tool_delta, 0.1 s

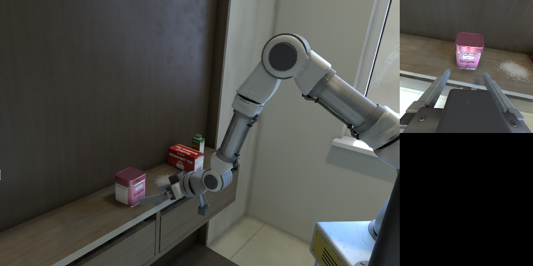R -106 487 789, -73 53 44, 51 0 86, 80. Camera 543, 2 33 94, 100 -7 0

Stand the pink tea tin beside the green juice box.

R499502527501500499500
